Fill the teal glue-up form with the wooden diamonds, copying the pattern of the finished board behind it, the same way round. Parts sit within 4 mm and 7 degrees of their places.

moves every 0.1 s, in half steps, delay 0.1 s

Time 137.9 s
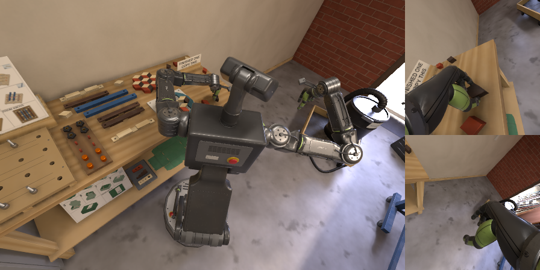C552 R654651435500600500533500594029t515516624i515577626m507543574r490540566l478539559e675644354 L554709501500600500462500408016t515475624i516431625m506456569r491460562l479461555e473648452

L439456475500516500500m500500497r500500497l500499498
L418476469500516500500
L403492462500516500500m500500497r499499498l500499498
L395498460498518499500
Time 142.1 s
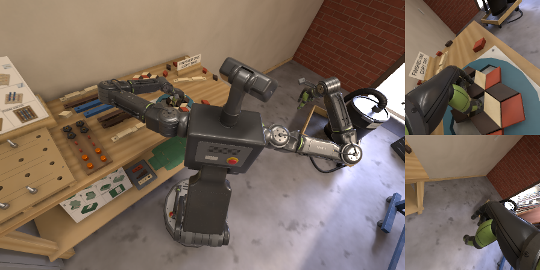C552 R654650435500600500533500594029t515516624i515577626m507543574r490540566l478539559e675644354 L491713477500600500427500432029t516483624i516423625m506456569r490458560l478460555e418644413

Lr500501505
Lr500500502l500500502
Lr500500501l500500501
L498490499r500500501
L498476499
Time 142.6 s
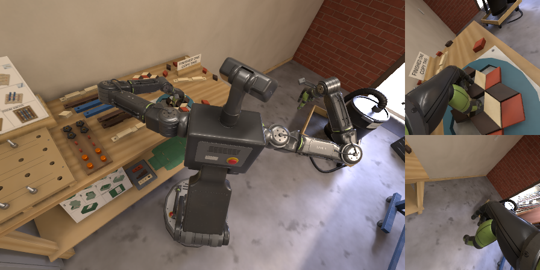C552 R654651435500600500533500594029t515516624i515577626m507543574r490540566l478539559e675644354 L491713477500600500427500432029t515483624i516423625m506456574r490460565l479461559e418644413

L502464499500496500500
L511460499498488499500
L525466506500480500500
L542482513500474500500
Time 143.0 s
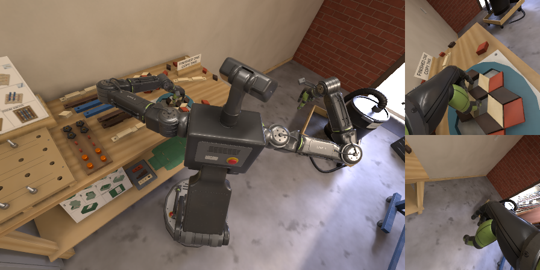C552 R654650435500600500533500594029t515516624i515577626m507543574r490540566l478539559e675644354 L492707477500600500430500429029t515483624i516423625m506456574r490460566l479461559e418643413

L561494519500468500500
L577498521500466500500e553500573
L587498524500466500500
L589498525500466500500
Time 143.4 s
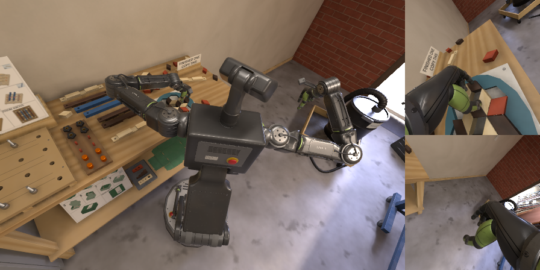C552 R654650435500600500533500594029t515516624i515577626m507543574r490540566l478539559e675644354 L504704481500600500447500415029t515483624i516423625m506456574r490460566l479461559e425643424

L589498525501466498500
L587498524501466498500
L579502522502466501500e592504561
Re500498500 L570510517502466501500
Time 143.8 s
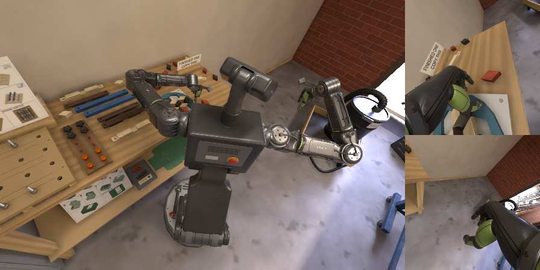C552 R654651435500600500533500594029t515516624i515577626m507543574r490540566l478539559e675644354 L524704487500600499470500405029t515483624i516423625m506456574r490460566l479461559e443645440

L554514514500470500500
R497496497500500500500 L536512511501476498500
L518516503500484500500
L506504500
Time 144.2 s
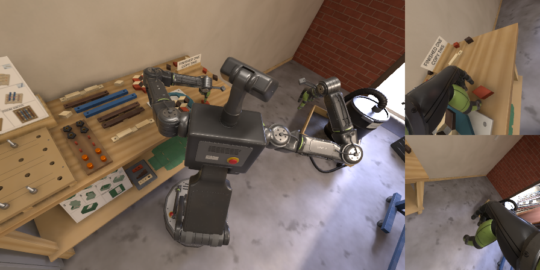C552 R655651435500600500533500594029t515516624i515577626m507543574r490540566l478539559e675644354 L536708490500600500492500400029t515483624i516423625m506456574r490460566l479461559e459646448

hold
hold
hold
hold
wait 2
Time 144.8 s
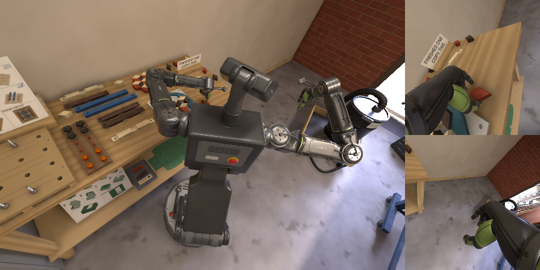C552 R654651435500600500533500594029t515516624i515577626m507543574r490540566l478539559e675644354 L537708491500600500494500400029t515483624i516423625m506456574r490460566l479461559e461647449

L497508497501498498500
L497518497
L497526497t501495500i500505500r500500499
L498526499t500495500r499500500
L498518499t500499500i499502500
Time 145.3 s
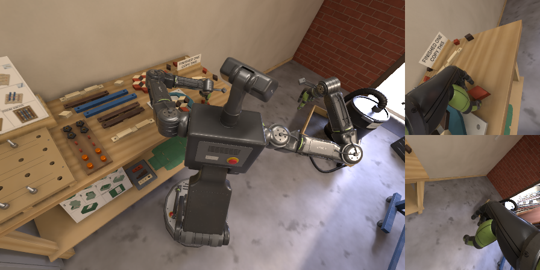C552 R654651435500600500533500594029t515516624i515577626m507543574r490540566l478539559e675644354 L537712491500600500495500400027t515482624i516424626m506456574r490460566l479461559e461649449

L499508498t500495499i500505499m500500499r500500499
Lt500496500i500505500m500500501r501500500
Lm500500501
Lt500501500i500499500
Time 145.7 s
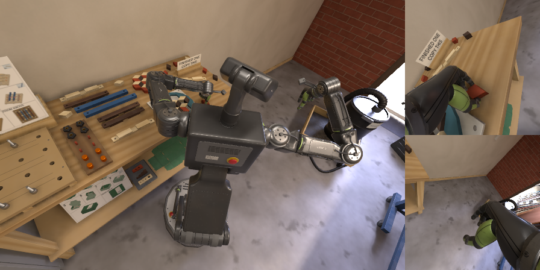C552 R654651435500600500533500594029t515516624i515577626m507543574r490540566l478539559e675644354 L537715491500600500495500400019t515477624i515430625m506456573r490460566l479461559e462651449

Lt500496499i500504499m500500499r500500499
L496496499t501491498i501509498m500500497r499500497l500500497
L496484499t501489498i501512497
L496470499m500500497r500500497l501500497
L490454497500498500500t500488498i501512498m500500497r500500497l501499498
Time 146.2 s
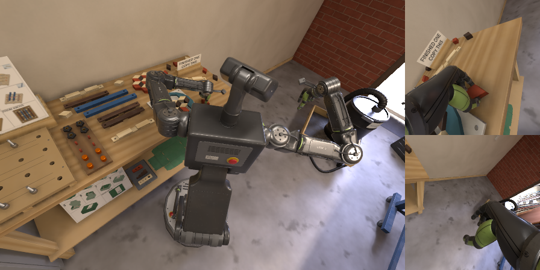C552 R654651435500600500533500594029t515516624i515577626m507543574r490540566l478539559e675644354 L537712491500600500495500400017t515476624i515432625m507456571r490460563l479461556e461650449

L479444494500496500500m500500497l501499498
L457450489500492500500m500500497r500500497l500500498
L434466484500490500500i502512497m500500497l500500498
L410482479500490500500t501488497m500500497r500499497l500500498e429484466
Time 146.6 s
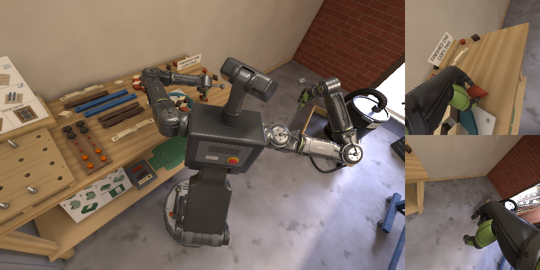C552 R654651435500600500533500594029t515516624i515577626m507543574r490540566l478539559e675644354 L528702489500600500500500400016t515476624i515431626m507456567r490460559l479460554e453645446

L394494476500490500500
L390498475500490500500m500500497l500499498
L390498475500492500500r500499499
L390500475500492500500e420492428
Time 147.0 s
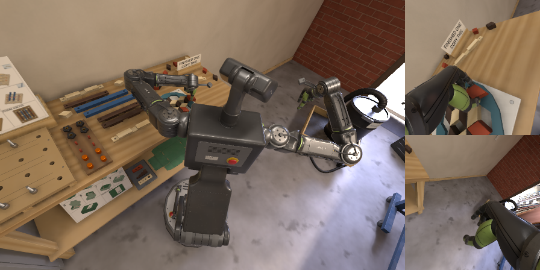C552 R654651435500600500533500595029t515516624i515577626m507543574r490540566l478539559e675644354 L509702484500600500507500400016t515476624i516432625m507456564r490459557l478459552e439644437

L390500475498490499500m500499499r500499499l500499499
L390498475500490500500
L392500476500490500500
L404500479500490500500r499499499
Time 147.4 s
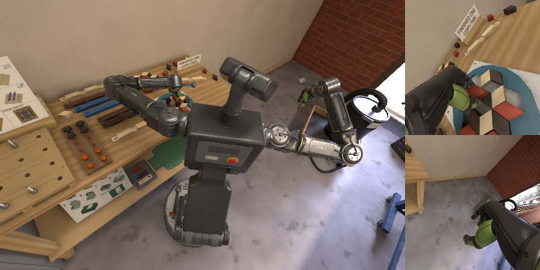C552 R654651435500600500533500594029t515516624i515577626m507543574r490540566l478539559e675644354 L482702479501600500515500401017t515476624i516432625m507455563r490458556l478458551e419643415

L420500482498490501500
L441506486499492502500
L461512490500494500500
R500498500 L480508496500496500500
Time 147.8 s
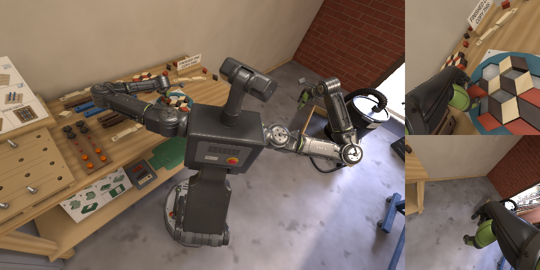C552 R654651435500600500533500594029t515516624i515577626m507543574r490540566l478539559e675644354 L469703476501600500521500402017t515476624i516432625m507455563r490457556l478458550e414643404

hold
L500498500
hold
hold
hold
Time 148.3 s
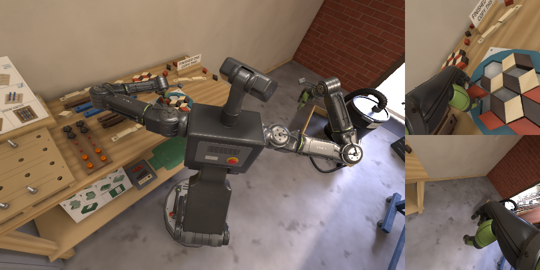C552 R654650435500600500533500594029t515516624i515577626m507543574r490540566l478539559e675643354 L468704476500600500521500402017t515476624i516432625m507455563r490457556l478458550e414643404

L500500500
L502500501
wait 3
Lt502488498
hold
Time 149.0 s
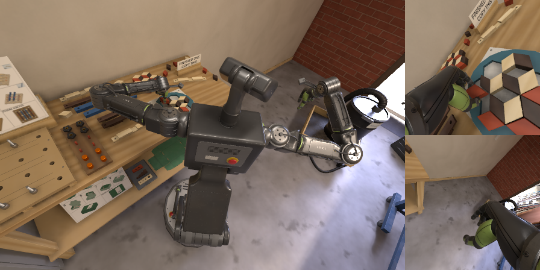C552 R654650435500600500533500594029t515516624i515577626m507543574r490540566l478539559e675643354 L469704476500600500521500402017t515476624i516432625m507455563r490457556l478458550e414644404

hold
L498500501501498498500
L497502503502496499500
L497508503
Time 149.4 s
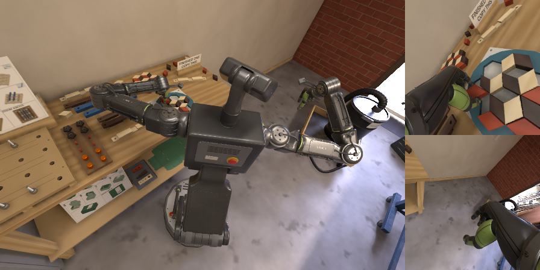C552 R654650435500600500533500594029t515516624i515577626m507543574r490540566l478539559e675643354 L468704476501600500522500403017t516476624i516432625m507455563r490457556l478458550e414644404

L500512500
L501516498
L501516498
L501518498
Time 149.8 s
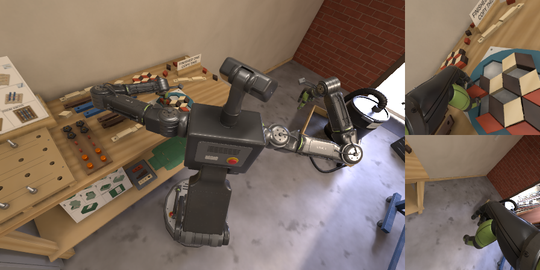C552 R654650435500600500533500594029t515516624i515577626m507543574r490540566l478539559e675643354 L468707476501600501523501403017t516476624i516432625m507455563r490457556l478458550e414645405

L501518498
L501518498
L498514499
hold
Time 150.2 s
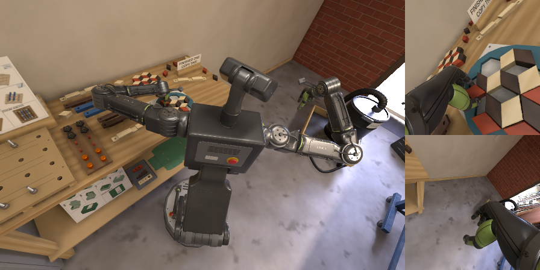C552 R654650435500600500533500594029t515516624i515577626m507543574r490540566l478539559e675643354 L469711476501600501523501403017t516476624i516432625m507455563r490457556l478458550e414646405

hold
Lt501491498i501508498
Lt500497499i500503499
Lt500501500i500499500
Lt500503500i500497500
Lt500505500i500495500
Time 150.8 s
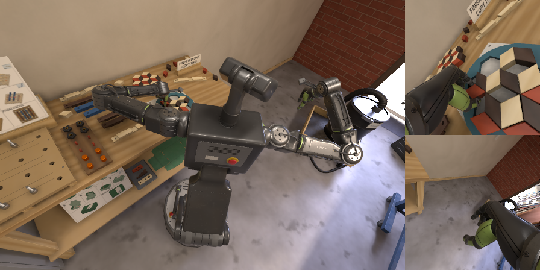C552 R654651435500600500533500594029t515516624i515577626m507543574r490540566l478539559e675643354 L468712476501600501523501403019t516477624i515430625m507455563r490457556l478458550e414646405

Lt500508500i500492500m500501505r500501504l500502504
Lt500505500i500494500m500502507r500501503l501503504
Li500497500m500502507r500502506l500501504
Lm500500506r500501504l501500502
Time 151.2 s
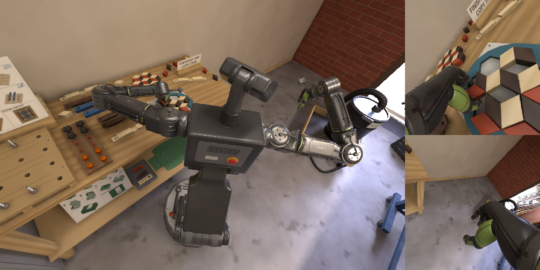C552 R654650435500600500533500594029t515516624i515577626m507543574r490540566l478539559e675643354 L468712476501600501523501403029t515484624i515423625m507457568r490458559l478460554e414646405

hold
Lm500499503r500500502l500500502
Lr500500502l500500502
L501496498r500500502
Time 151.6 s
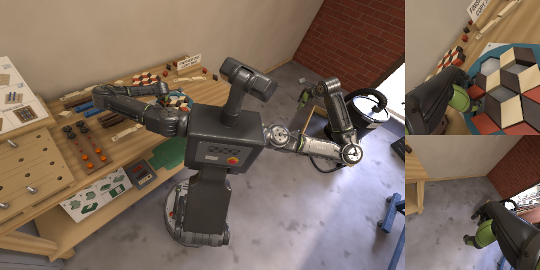C552 R654650435500600500533500594029t515516624i515577626m507543574r490540566l478539559e675643354 L468712476501600501523501403029t515484624i515422625m507457574r490459563l478460556e414646405

L501486498r500500502l501500502
L498472499r500500502
L490466497500496500500
L480468492499492502500l500501501
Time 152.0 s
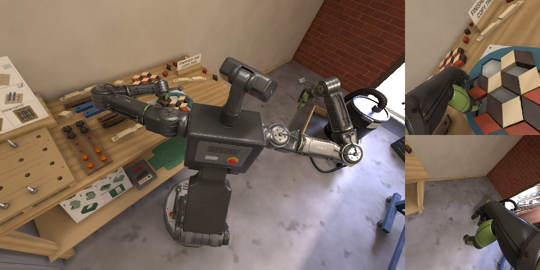C552 R654651435500600500533500594029t515516624i515577626m507543574r490540566l478539559e675643354 L468707476501600501524501403029t515484624i515422625m507456574r490459566l479460559e414645404

L458480487499488504500
L437492481497484503500
L413498476497482503500
L398500471499480504500
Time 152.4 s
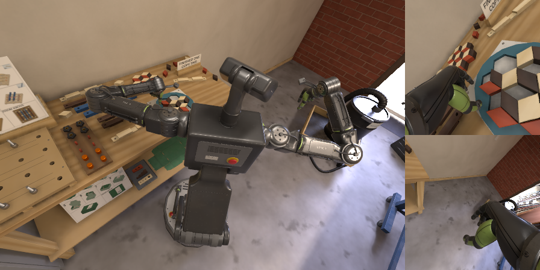C552 R654651435500600500533500595029t515516624i515577626m507543574r490540566l478539559e675643354 L455704472498600499535500406029t516484624i515422625m507456574r490459566l478461559e411643395

L393500468499480504500
L393500468499482504500
L394500470499482504500
L394500470497482503500e496498436
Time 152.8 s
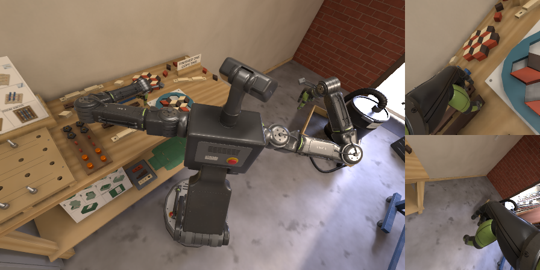C552 R654650435500600500533500594029t515516624i515577626m507543574r490540566l478539559e675643354 L432705466496600498548501412029t516484624i515422625m507456574r490459566l478461559e408641379

Re499506504 L394500470497482503500e499502441
L394498470499482504500e499498448
L394498470499482504500e501494454
L394500470497482503500e501496463
